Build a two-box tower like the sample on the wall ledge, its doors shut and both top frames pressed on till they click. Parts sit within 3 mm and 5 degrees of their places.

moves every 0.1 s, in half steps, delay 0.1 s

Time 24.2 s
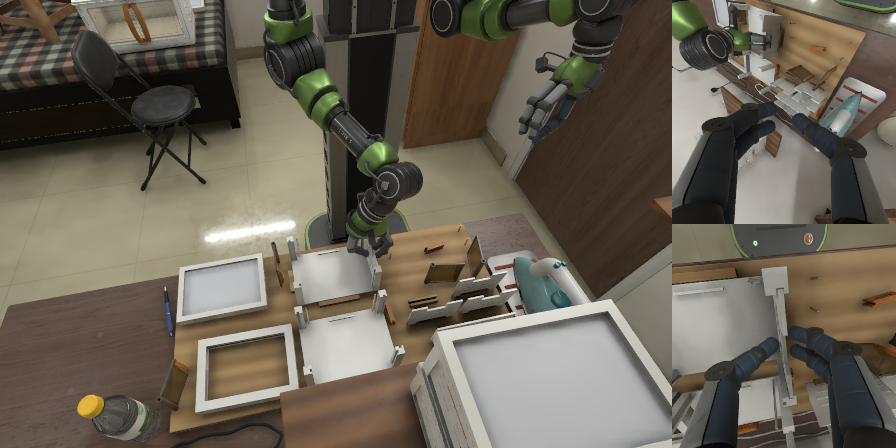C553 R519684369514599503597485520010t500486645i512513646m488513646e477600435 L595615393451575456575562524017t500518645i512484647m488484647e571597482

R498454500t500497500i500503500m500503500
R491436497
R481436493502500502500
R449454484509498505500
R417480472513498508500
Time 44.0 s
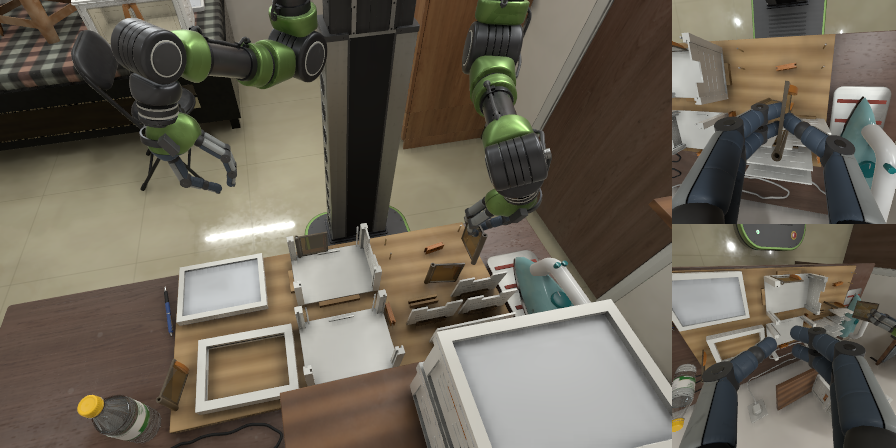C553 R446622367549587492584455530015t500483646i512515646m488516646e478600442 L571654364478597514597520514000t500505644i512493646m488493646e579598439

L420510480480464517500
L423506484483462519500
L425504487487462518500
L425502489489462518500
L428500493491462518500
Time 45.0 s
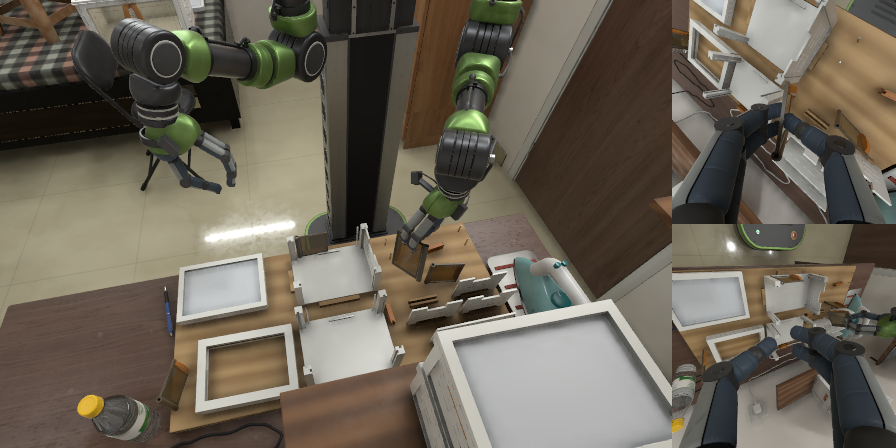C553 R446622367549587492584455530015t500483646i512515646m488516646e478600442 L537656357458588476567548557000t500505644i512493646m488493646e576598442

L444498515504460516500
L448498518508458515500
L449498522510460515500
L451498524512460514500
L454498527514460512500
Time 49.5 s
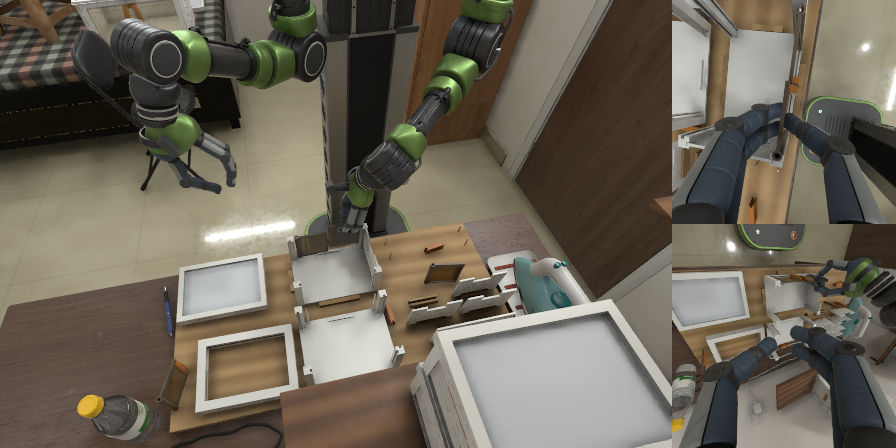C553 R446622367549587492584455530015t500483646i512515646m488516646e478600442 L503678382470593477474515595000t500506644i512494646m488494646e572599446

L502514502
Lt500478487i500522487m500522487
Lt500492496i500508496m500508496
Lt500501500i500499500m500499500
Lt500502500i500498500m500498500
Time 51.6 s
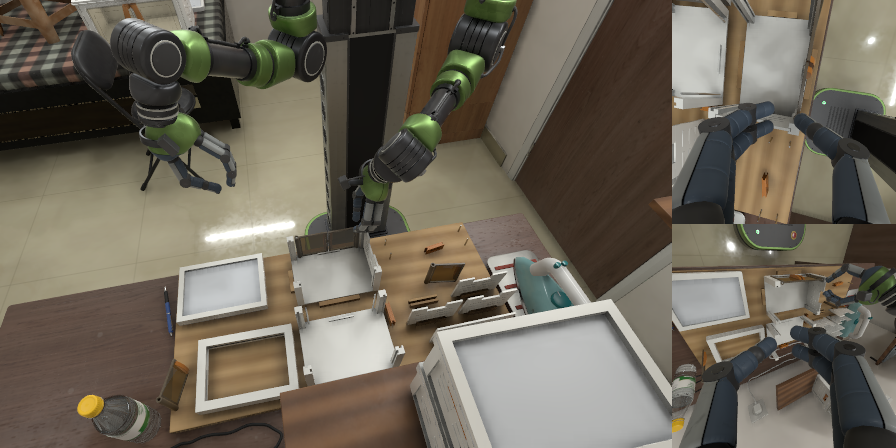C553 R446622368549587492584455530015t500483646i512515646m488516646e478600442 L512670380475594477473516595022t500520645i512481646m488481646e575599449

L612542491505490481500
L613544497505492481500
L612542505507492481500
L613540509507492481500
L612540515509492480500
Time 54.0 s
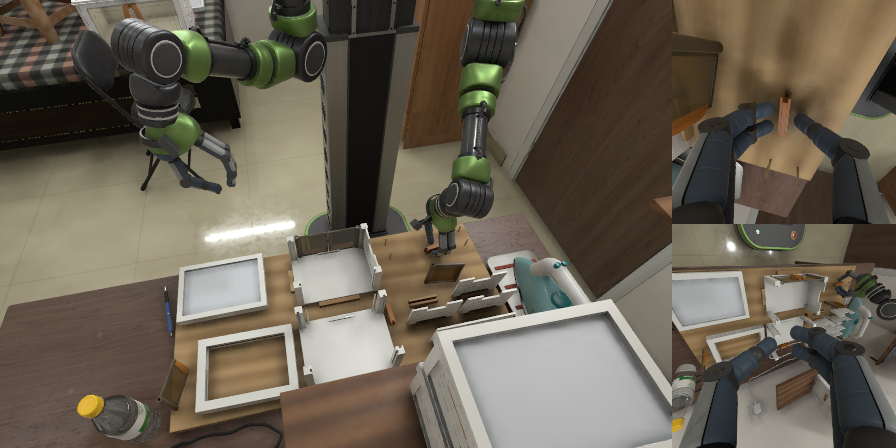C553 R446622367549587492584455530015t500483646i512515646m488516646e478600442 L563699383505599488465513593022t500520645i512481646m488481646e580599448

Lt500496500i500504500m500504500
Lt500495500i500505500
Lm500505500
Lt500495500i500505500m500505500
Lt500495500i500505500m500505500
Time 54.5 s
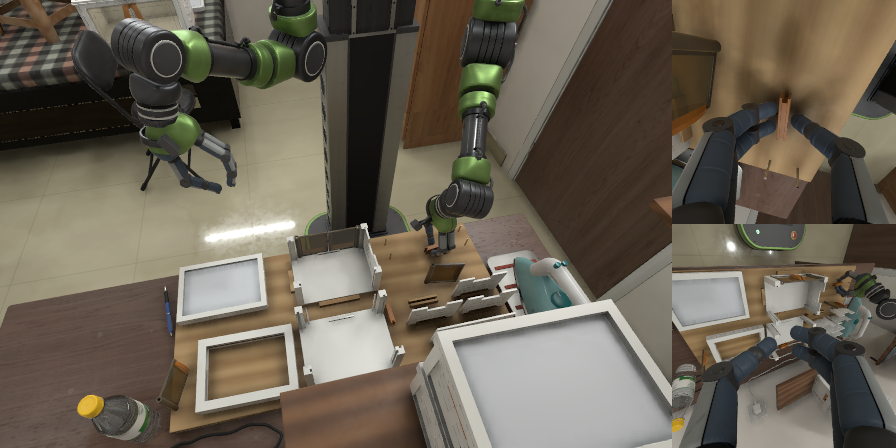C553 R446622367549587492584455530015t500483646i512515646m488516646e478600442 L563700383504599488465513593014t500516645i512485646m488485646e580599447

Lt500495500i500505500m500505500
Lt500499500i500505500m500505500
Lt500493497i500505498m500505498
Lt500479489i500515493m500515493
Lt500468479i500524486m500524486
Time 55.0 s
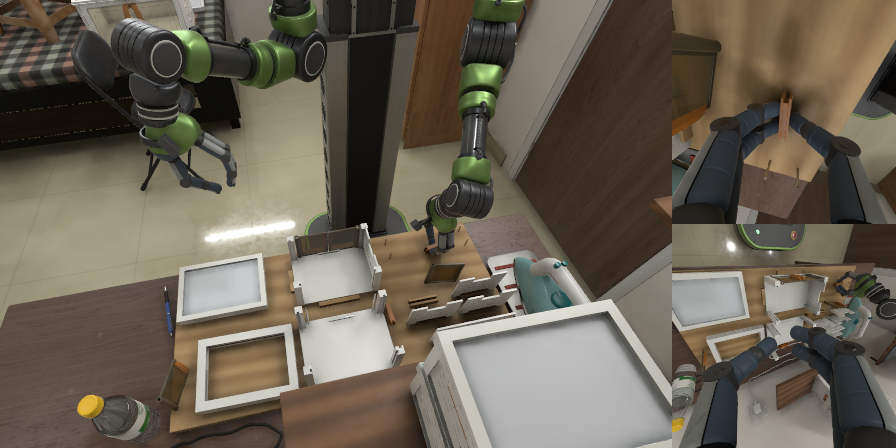C553 R446622367549587492584455530015t500483646i512515646m488516646e478600442 L563700383504599488465513593006t500512646i512489647m488489647e580599447

Lt500467477i500526485m500526485
Lt500468479i500527485m500527485
Lt500470480
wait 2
L495484495500508500500
L488470490498516502500
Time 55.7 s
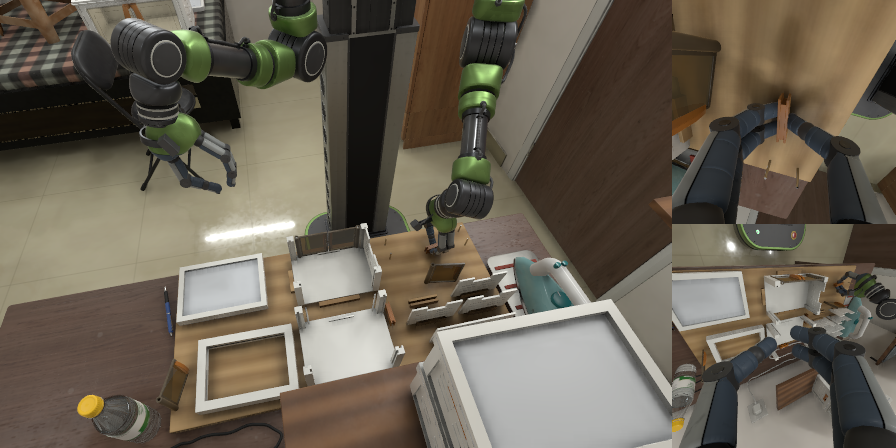C553 R446622367549587492584455530015t500483646i512515646m488516646e478600442 L563700383504599488465513593002t500509643i512490646m488490646e580599447

L479466479494528503500
L474474474494536503500
L469478470492542503500
L465478471494544503500
L463478473495546505500
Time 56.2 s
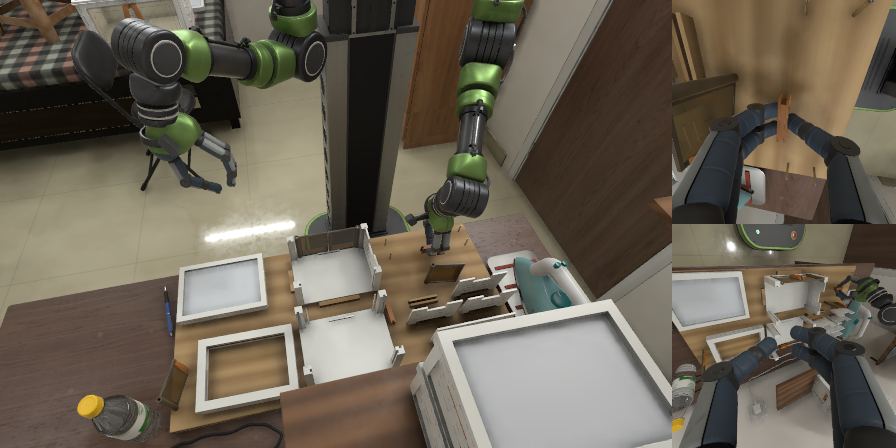C553 R446622368549587492584455530015t500483646i512515646m488516646e478600442 L558694378500599484485515598002t500509643i512490646m488490646e579599446

L464476475497546505500
L464476477496546503500
L462476479496544503500
L461476482496544503500
L459474482498546502500
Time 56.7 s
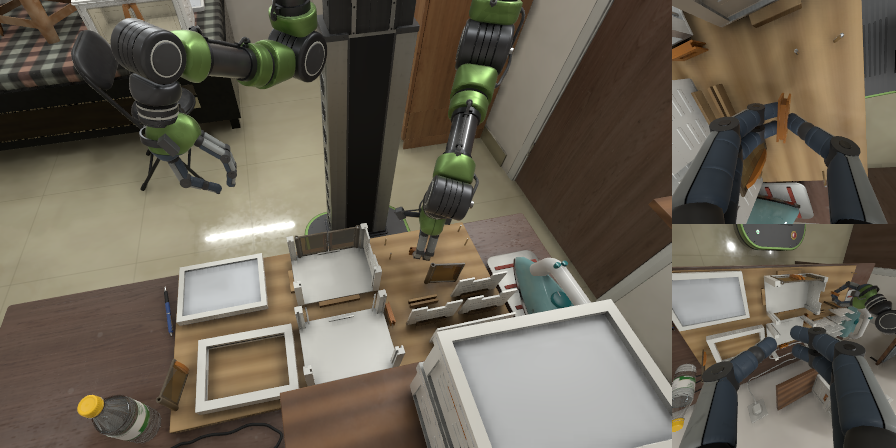C553 R446622367549587492584455530015t500483646i512515646m488516646e478600442 L550689372491598483519519596002t500509643i512490646m488490646e576598441

L459474486498546502500t500471481i500528484m500527484
L460472488500546502500
L460472490500544502500
L458472492502544502500
L459470494502544500500
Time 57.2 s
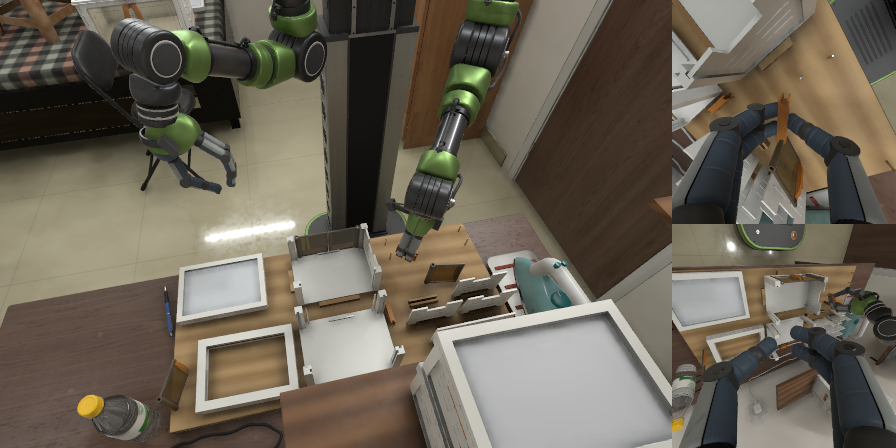C553 R446622367549587492584455530015t500483646i512515646m488516646e478600442 L540683369484598486551520584002t500509643i512490646m488490646e572597437

L459470496502546500500
L459468498504546499500
L462468500504546499500
L462468502506544499500
L462466502506544499500
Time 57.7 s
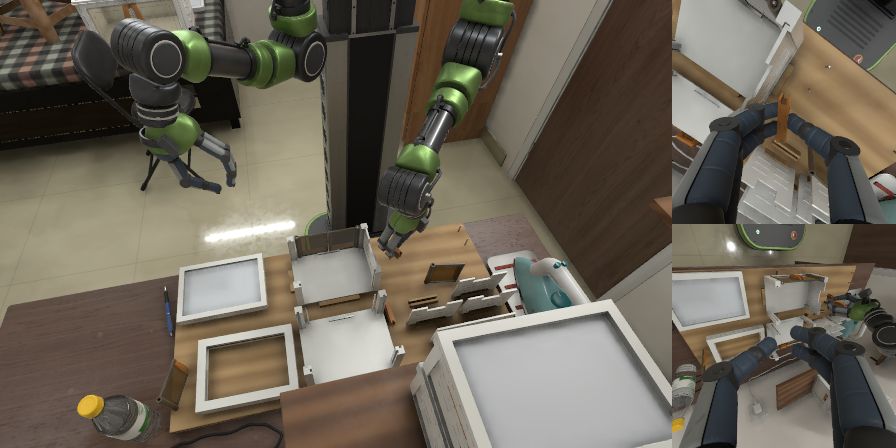C553 R446622367549587492584455530015t500483646i512515646m488516646e478600442 L531677368481598495577518562002t500509643i512490646m488490646e567595433

L460466506506544497500
L462466506506544497500
L467474509508540497500
L471484509508536497500
L481500507506526497500t500471482
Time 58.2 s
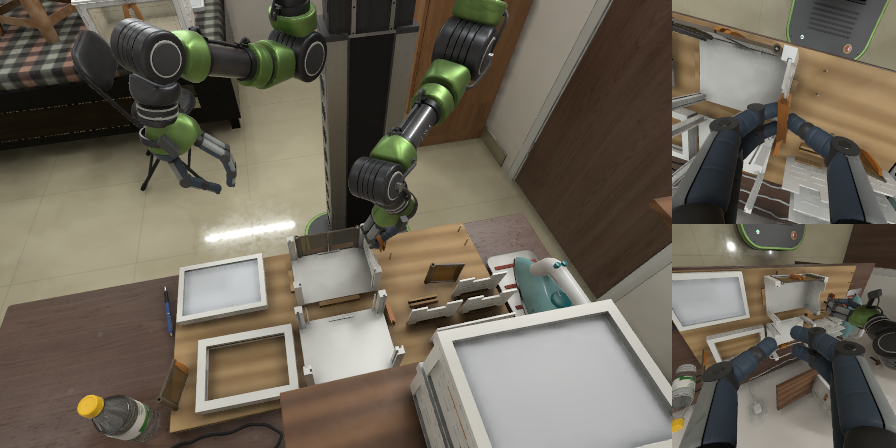C553 R446622367549587492584455530015t500483646i512515646m488516646e478600442 L522670369483598506593514533002t500509643i512490646m488490646e562593429

L489514506
L496514503500506500500
hold
hold
hold
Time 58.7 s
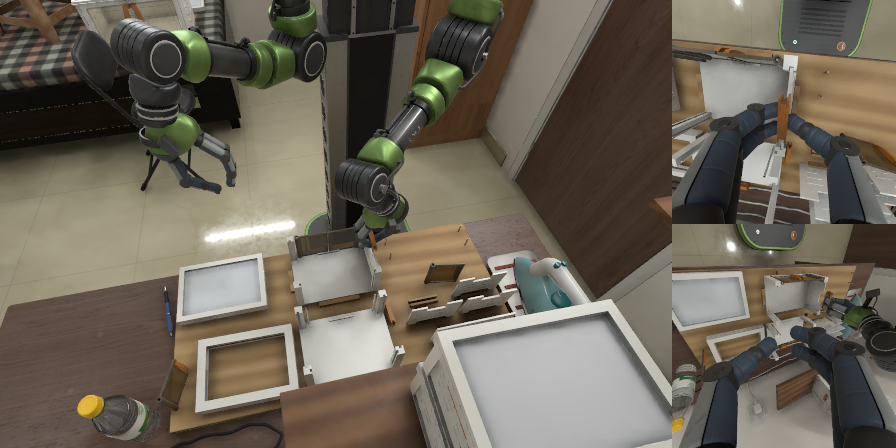C553 R446622367549587492584455530015t500483646i512515646m488516646e478600442 L519671369485598511597512522002t500509643i512490646m488490646e559591427

hold
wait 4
L502506500500502502500
L504514499499506504500
L504518499
L504516499
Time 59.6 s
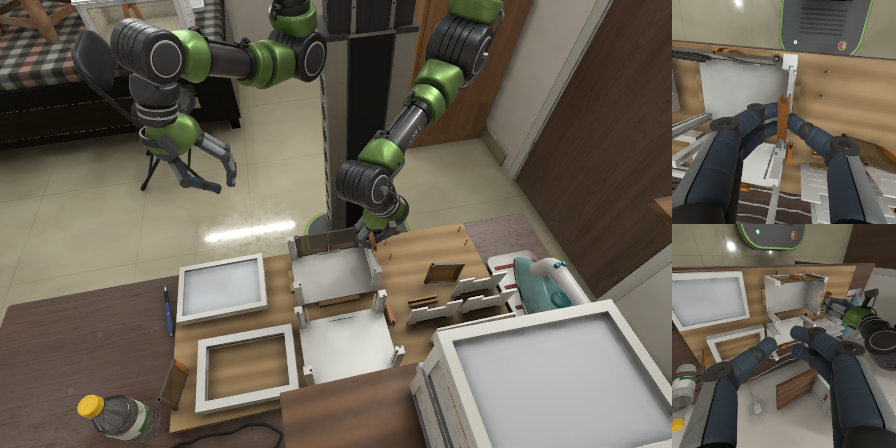C553 R446622367549587492584455530015t500483646i512515646m488516646e478600442 L519673369484598511597513521002t500509643i512490646m488490646e559591427

L502512502t500472483i500529483m500528484
L502510502
L502508500
L502504500498500500500
L502502500496500499500
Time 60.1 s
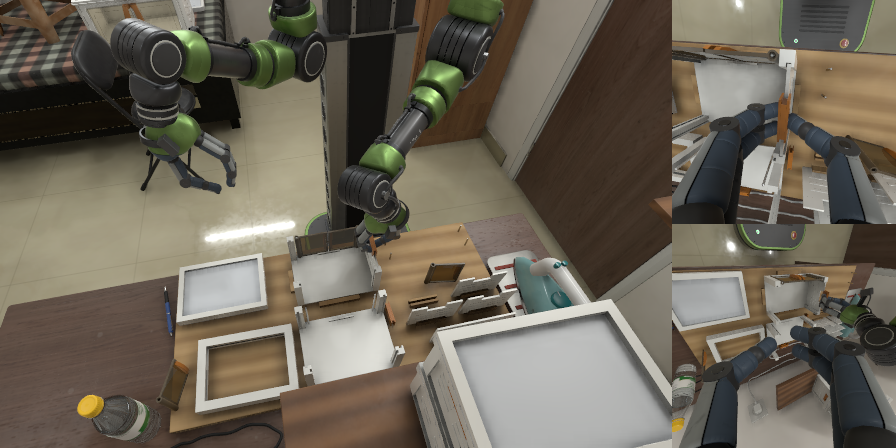C553 R446622367549587492584455530015t500483646i512515646m488516646e478600442 L520676369484598511597514520002t500509644i512490646m488490646e559591427

L500502500492500499500
L500504502490500498500
L501506504488500498500
L501506506486500498500
L501508506486500498500
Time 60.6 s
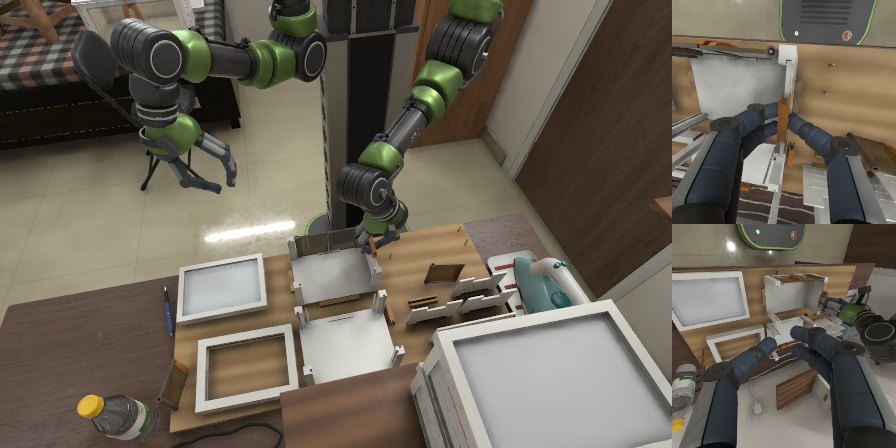C553 R446622367549587492584455530015t500483646i512515646m488516646e478600442 L520677368485599505597514519002t500509644i512490646m488490646e559592429

L501512506490500498500
L501514506492500499500
L501512504
L501508504
L500504502
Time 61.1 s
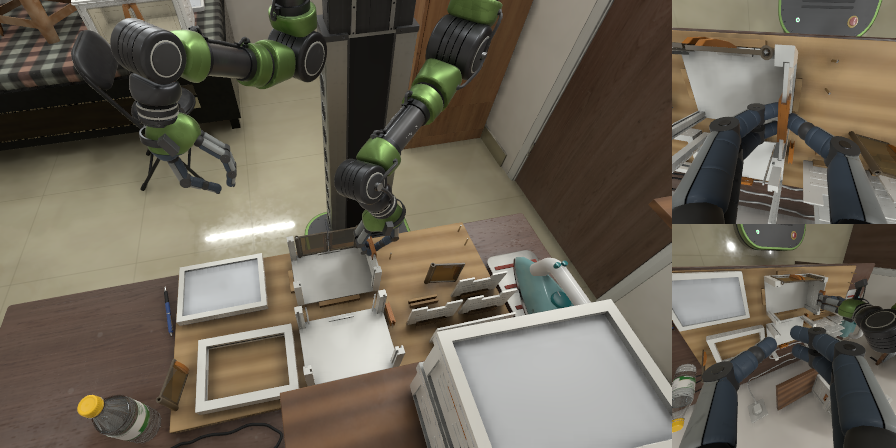C553 R446622367549587492584455530015t500483646i512515646m488516646e478600442 L520680369486599497597514518002t500509644i512490646m488490646e560593432

hold
hold
hold
Lt500485493i500516493m500515493
Lt500499500i500501500m500501500
Lt500501500i500499500m500499500
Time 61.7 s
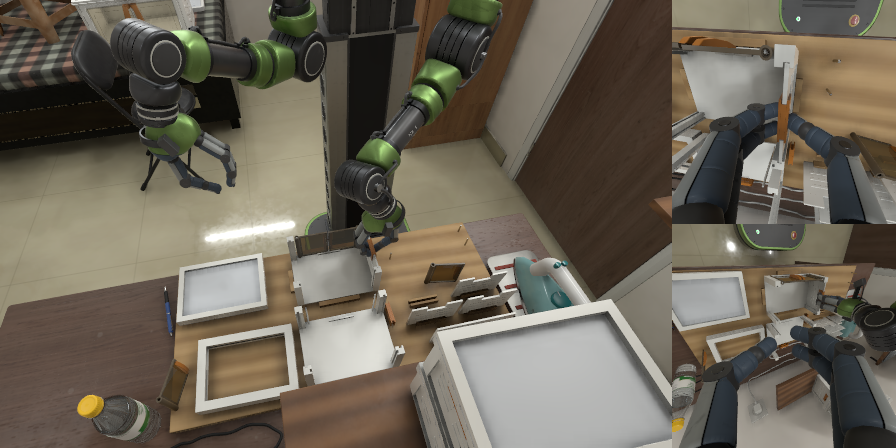C553 R446622367549587492584455530015t500483646i512515646m488516646e478600442 L520680369486599497597514518002t500510644i512490646m488490646e560593432

L502500502t500502500i500497500m500497500
Lt500502499i500498499
hold
Li500499500m500499500
Li500498500m500498500
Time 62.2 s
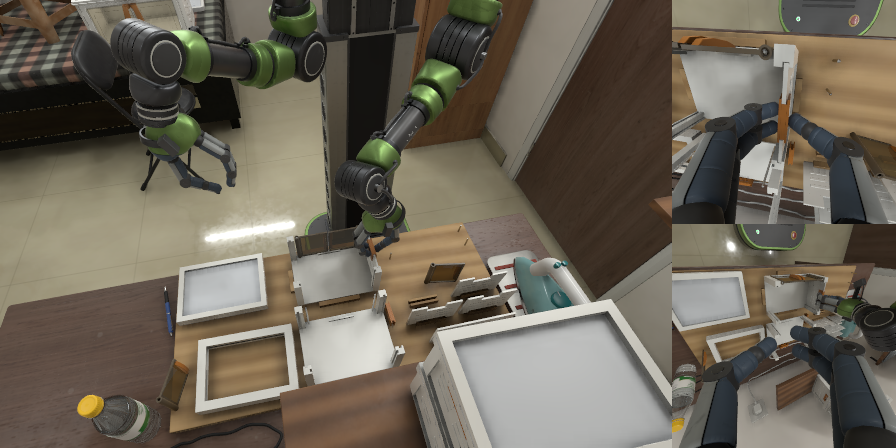C553 R446622367549587492584455530015t500483646i512515646m488516646e478600442 L520680369486599497597514518009t500513644i512487646m488487646e560593432

R509508491500494502500 L500486502t500510501i500490500m500490500
R517522467501486506500 L500462500498500500500t500511502i500490501
R533538440502476512500 L498434498492504503500m500491501
R547550422502468516500 L495408495487508508500
R561554412501462518500 L499392496483510511500t500502500m500498500
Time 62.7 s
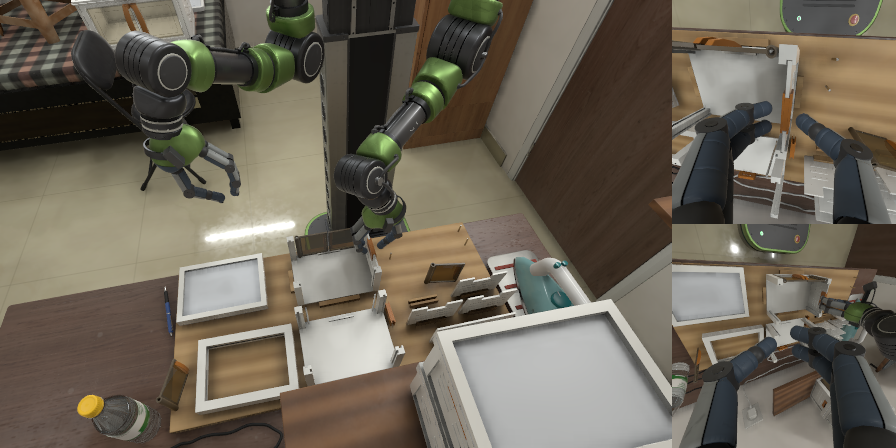C553 R448625362547588497583457536015t500483646i512515646m488516646e476600440 L519675368485599496597515517028t500523645i512478647m488478646e561594434

R571556412499460518500 L506382499482510513500i500499500
R581554419497458519500 L525384506486512514500
R587552424497458519500 L550394512492514515500
R595548431497458519500 L579414516500518516500
R599546436495460517500 L602438519509520517500
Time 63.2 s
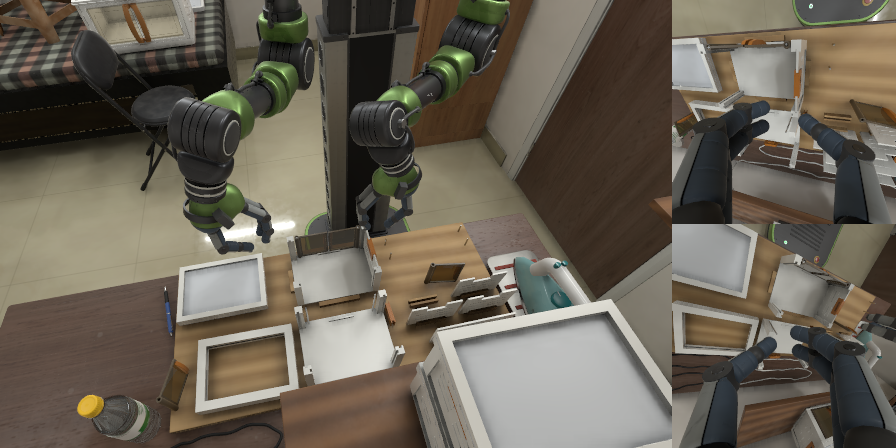C553 R463638343533594510573468560015t500483646i512515646m488516646e474600431 L522650368475596487596526506031t500525645i512476647m488476646e570598444

R605544443495460517500 L617458522513520516500
R608542451494458515500 L620468528515522516500
R613538458492458515500 L619472534512522514500
R616538466492458515500 L616470541510524515500
R617536474492458515500 L613468549508524513500
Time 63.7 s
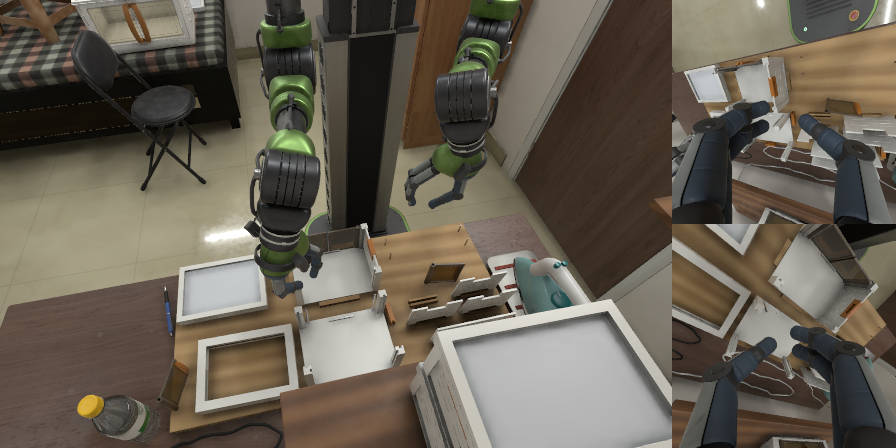C553 R486648331516598515554479582015t500483646i512515646m488516646e476599422 L546640373461592500592538494031t500525645i512476647m488476646e580600454

R620534479492458513500 L608466556506524513500
R621532487492458511500 L603466563504524512500
R625530495490458512500 L599464568502526512500
R626528503490458512500 L594462572498526510500
R627526509490458512500 L589462577495528509500
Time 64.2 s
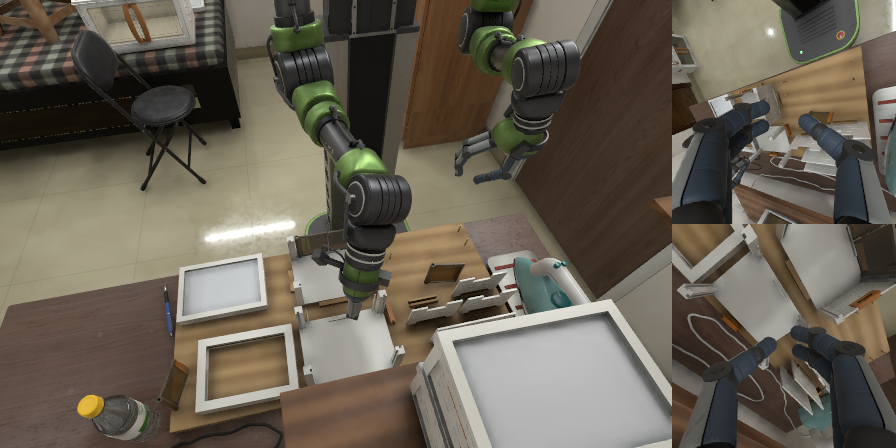C553 R513656326500599512526489596015t500483646i512515646m488516646e484598416 L570632386453587512585549479031t500525645i512476647m488476646e583600466

R626526517491458509500 L584460582495528507500
R625526523491458509500 L580460587492528503500
R618532528491458507500 L572460586492528501500
R610544532491462507500 L561462582492526499500
R587556529493470505500 L547468572494522499500
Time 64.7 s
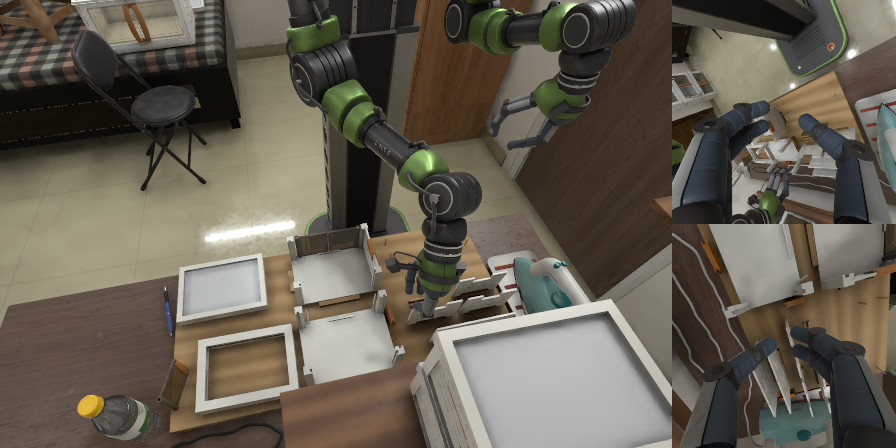C553 R541663329489599503495497600015t500483646i512515646m488516646e493595413 L589624404451586517576551460031t500525645i512476647m488476646e577599477

R558562521494480503500 L535476555493518497500
R530554514496488501500 L520484535496512499500
R511540508 L509492519
R501522504
L498498502
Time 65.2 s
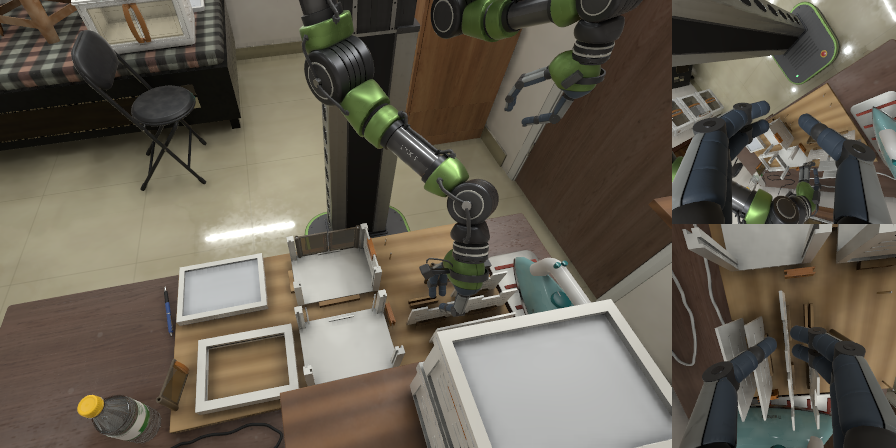C553 R553675333485599497479500598015t500483646i512515646m488516646e500593411 L596619415454587519570549448031t500525645i512476647m488476646e571597482

R498502502
hold
hold
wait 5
R498496500 L496498503
hold
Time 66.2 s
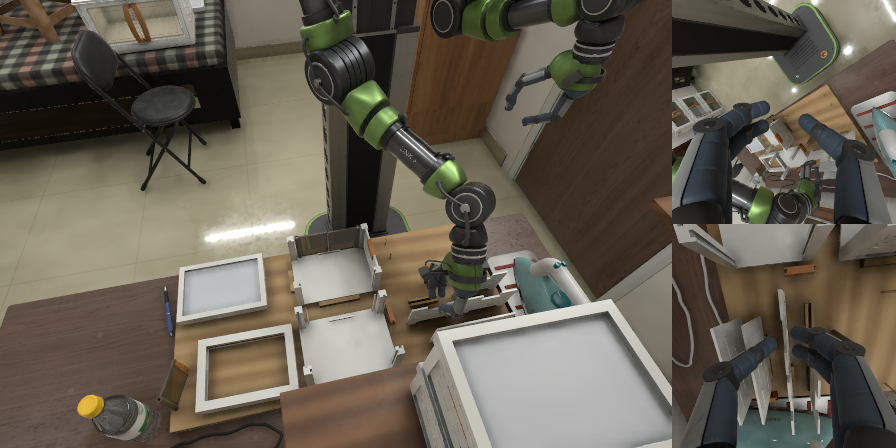C553 R553676333486599497479500598015t500483646i512515646m488516646e500593411 L597619415454587519570549448031t500525645i512476647m488476646e571597482

hold
hold
R498518502
R498536502
R498550502502500500500
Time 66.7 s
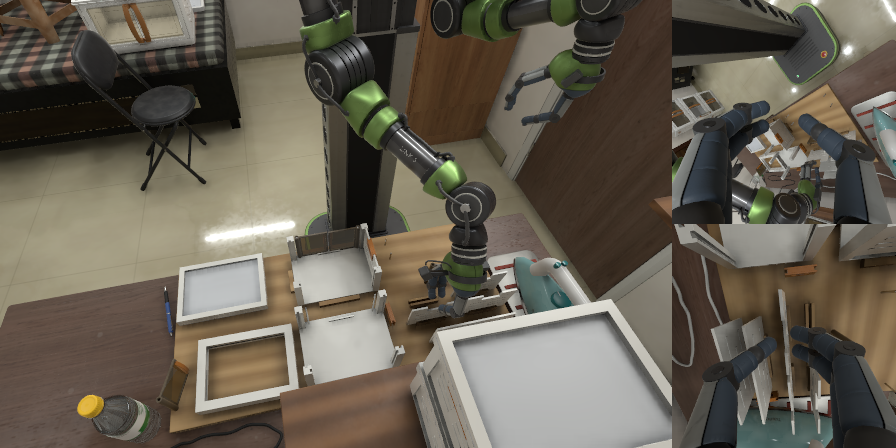C553 R553676333486599497479500598015t500483646i512515646m488516646e500593411 L596619415454587519570549448031t500525645i512476647m488476646e571597482

R498550502502500498500
R498542502
R499530504
R499516504
hold
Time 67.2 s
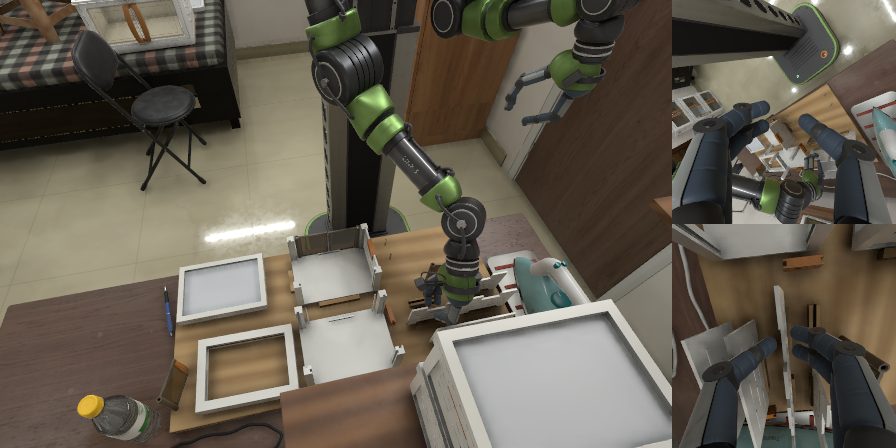C553 R553687334487599498479499598015t500483646i512515646m488516646e504590407 L596619415454587519570549448031t500525645i512476647m488476646e571597482

hold
Rt500504500i500496500m500496500
Rt500505500
Rt500505500i500496500m500496500
Rt500505500i500495500m500495500
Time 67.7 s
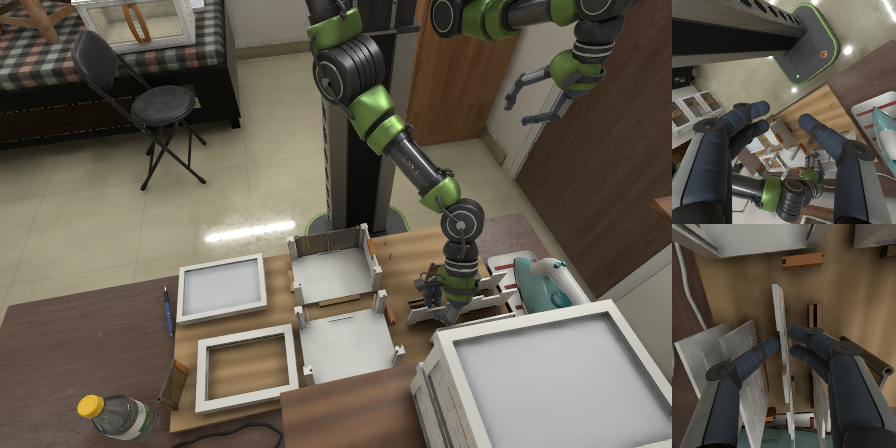C553 R553687334487599497479500598010t500486646i512513646m488513646e504590407 L596619415454587519570549448031t500525645i512476647m488476646e571597482

Rt500505500i500495500
Rt500505500i500495500m500495500
Rt500501500i500498500m500495500
Rt500507497i500495498m500495498
Rt500520488i500485492m500486492
Rt500532478i500475486m500477486
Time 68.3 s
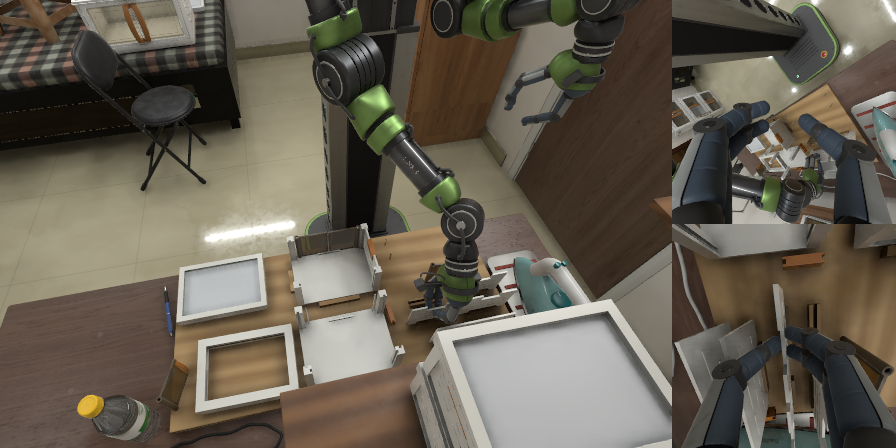C553 R553687334487599497479500598001t500490646i512509647m488508647e504590407 L596619415454587519570549448031t500525645i512476647m488476646e571597482

R498498500t500533476i500473484m500474484
hold
Rt500531478i500473484
hold
R500498500
R500498498
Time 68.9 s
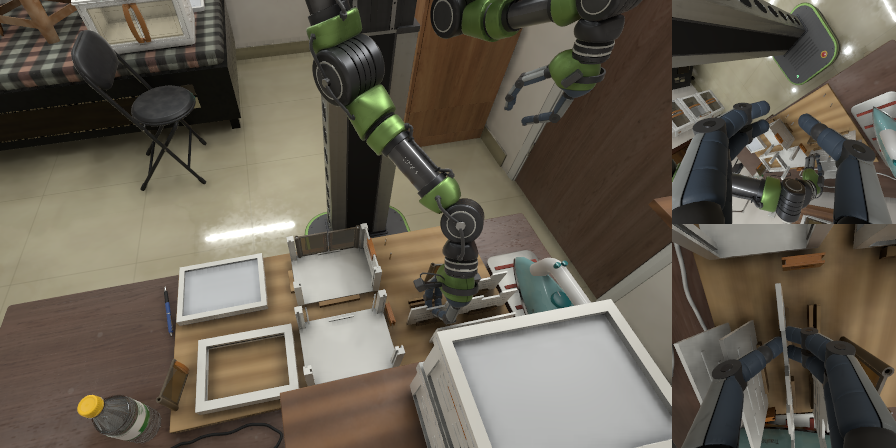C553 R553688334487599498479499598000t500493644i512508646m488508646e504590407 L596619415454587519570549448031t500525645i512476647m488476646e571597482

hold
hold
hold
R498476500
R498452500
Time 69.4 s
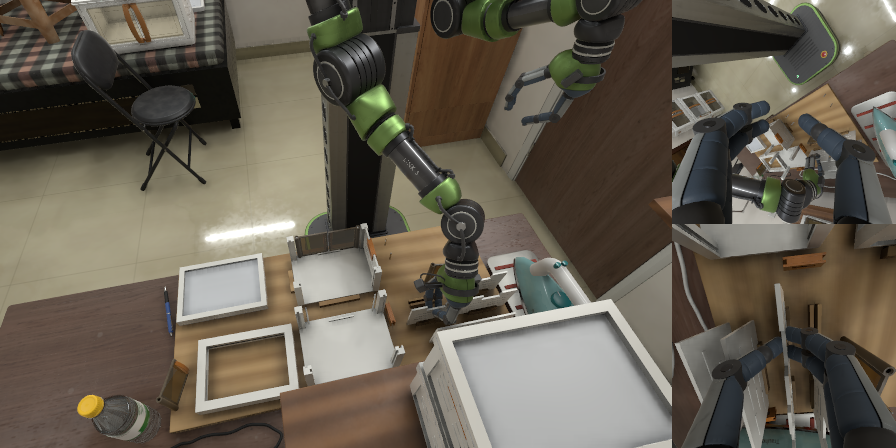C553 R553687334487599498479499598000t500493644i512508646m488508646e505590406 L596619415454587519570549448031t500525645i512476647m488476646e571597482

R498432500
R492426501500502500500
R464438500502516500500
R431456497504530499500
R408474496506540499500
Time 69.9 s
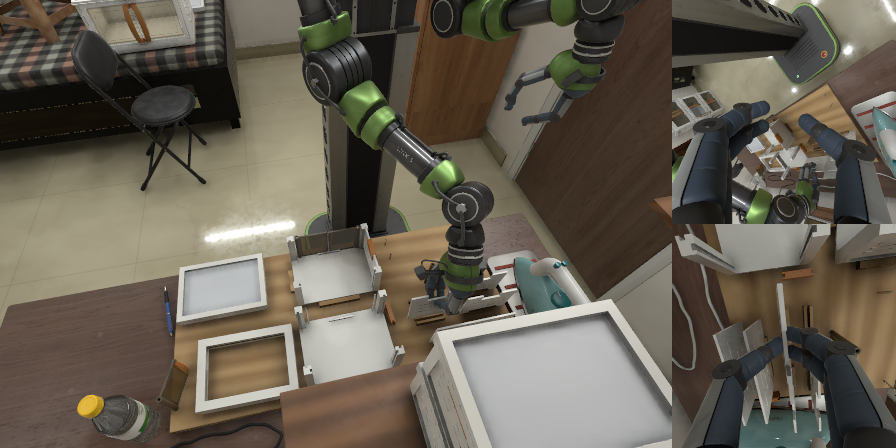C553 R550674333487599499484499599000t500494644i512508646m488508646e499593412 L596619415454587519570549448031t500525645i512476647m488476646e571597482

R401486499508544499500
R401492503508544497500
R402492505506544497500
R405492511506546499500t500530480i500472484m500473485
R407490512506546499500
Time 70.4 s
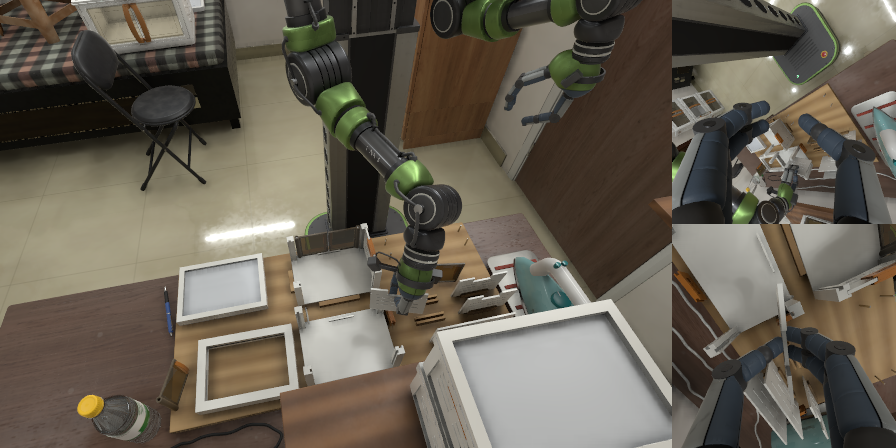C553 R531671333490599507514494599000t500494644i512508646m488508646e490596415 L596619415454587519570549448031t500525645i512476647m488476646e571597482

R409488516506546499500
R410488520506544499500
R413488524504544499500
R415488527504544499500
R418486531504546499500
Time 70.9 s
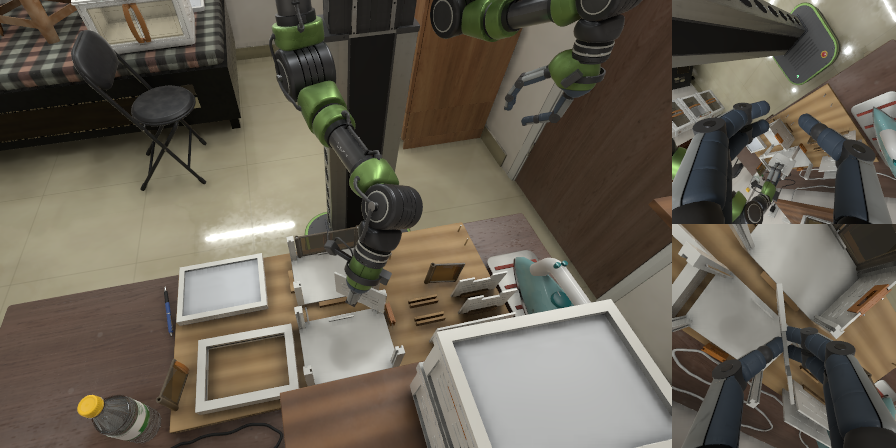C553 R509669337496599514550489586000t500494644i512508646m488508646e483598420 L596619415454587519570549448031t500525645i512476647m488476646e571597482

R420484533504546497500
R424484534504546497500
R427484538504544499500
R429482541504544499500
R432480543504546499500
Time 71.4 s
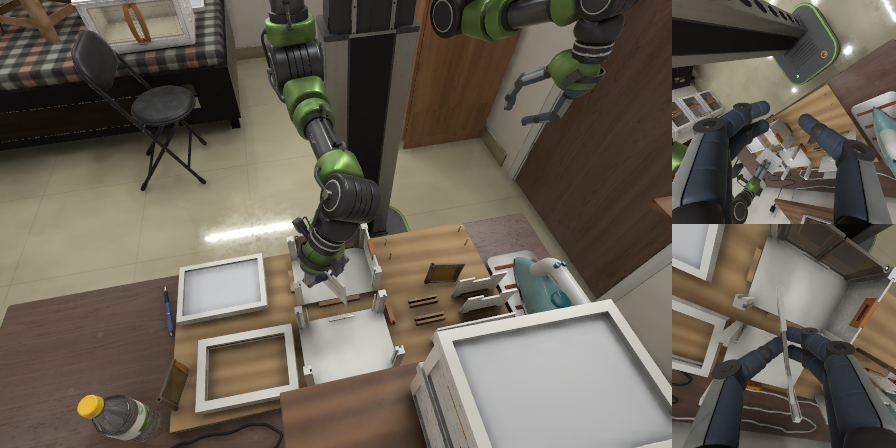C553 R492666344504598517576486563000t500494644i512508646m488508646e478600427 L596619415454587519570549448031t500525645i512476647m488476646e571597482

R434480547504546499500
R438480546504544499500
R443480547504542501500
R450480542504540501500
R461484536504532501500
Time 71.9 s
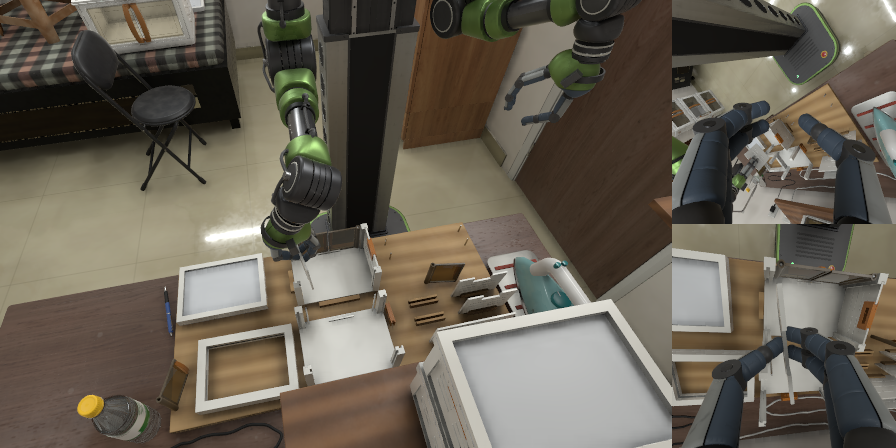C553 R478661354511598517593484533000t500494644i512508646m488508646e475600435 L596619415454587519570549448031t500525645i512476647m488476646e571597482

R474488526502522500500
R483492519502514500500
R490494514500508500500
R495496507500504500500
hold
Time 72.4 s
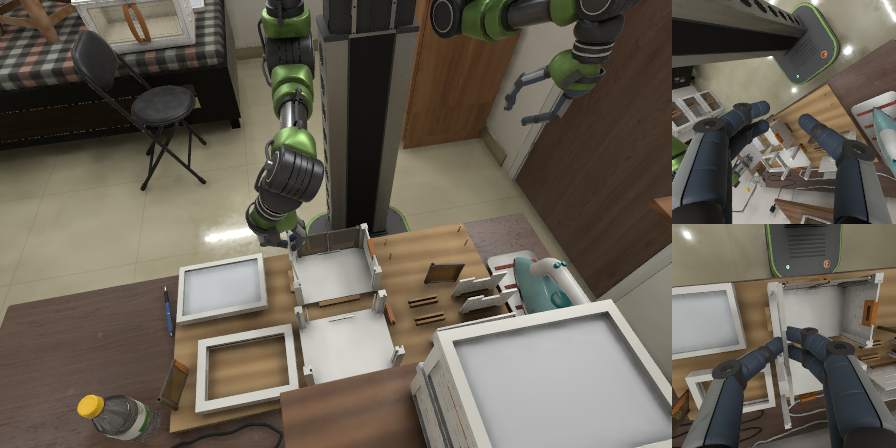C553 R473659359513598517597483519000t500494644i512508646m488508646e475600438 L596619415454587519570549448031t500525645i512476647m488476646e571597482

hold
hold
hold
hold
Rt500529481i500472483m500473484
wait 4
R499500504
hold
hold
hold
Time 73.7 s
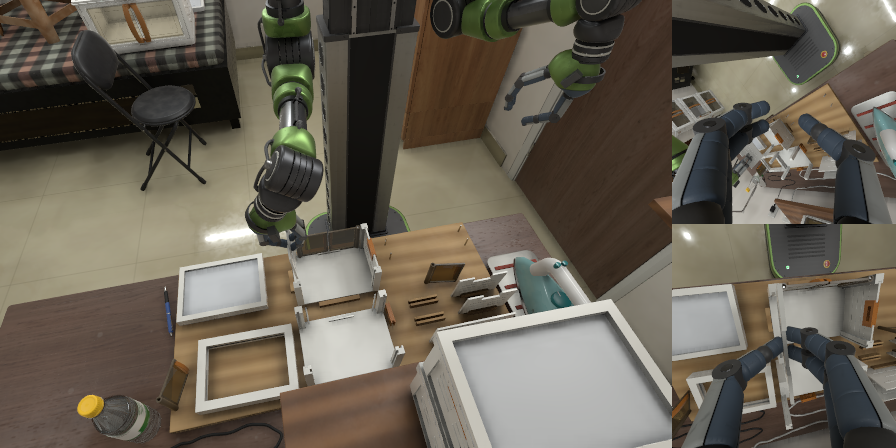C553 R473659359513598517597483519000t500494644i512508646m488508646e475600439 L596619415454587519570549448031t500525645i512476647m488476646e571597482

R500502502499500504500
R500504502499500506500
R500506502499500508500
R500506502499500508500
R502506502498502510500
R503508504497502509500
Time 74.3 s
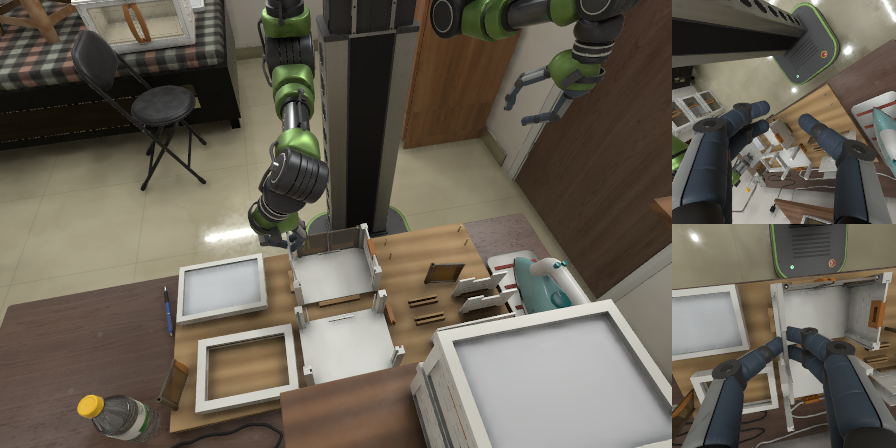C553 R473661359509598517597488519000t500494644i512508646m488508646e475600439 L596619415454587519570549448031t500525645i512476647m488476646e571597482

R501510504499500506500
R499512504
R500514502
R500512502
R500508502
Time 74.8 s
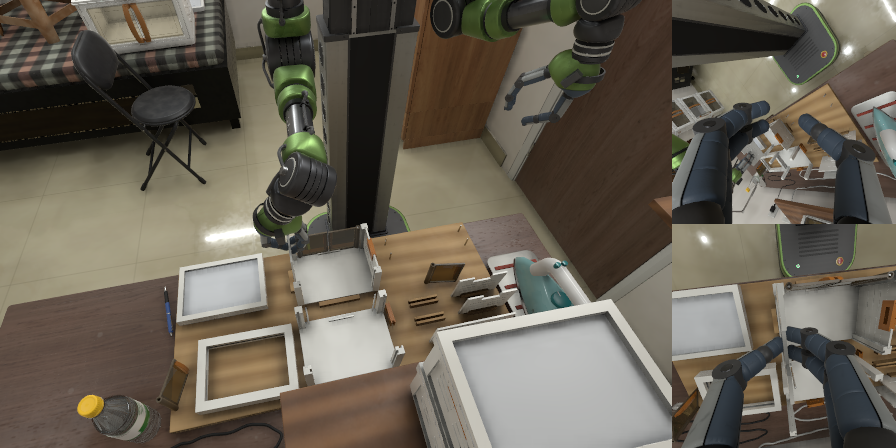C553 R473663359505599516598492519000t500494644i512508646m488508646e475600439 L596619415454587519570549448031t500525645i512476647m488476646e571597482

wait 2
Rt500529482i500471482m500472483
hold
R498502502
R498522502
R500546502
